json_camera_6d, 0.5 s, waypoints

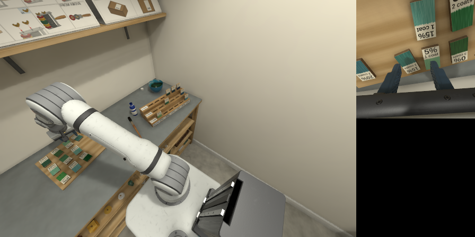R -681 118 751, -27 51 81, -62 55 -56, 51. Base. Camera 1574, 0 -65 -76
{"arm": {"position": [-0.681, 0.118, 0.751], "rotation": [0.736, 0.657, -0.165, -0.620, 0.554, -0.556], "gripper": 0.051}, "base": [0.000, 0.000, 0.000]}

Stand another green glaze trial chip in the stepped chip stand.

{"arm": {"position": [-0.715, 0.151, 0.754], "rotation": [0.812, 0.583, -0.040, -0.502, 0.661, -0.557], "gripper": 0.051}, "base": [0.000, 0.000, 0.000]}
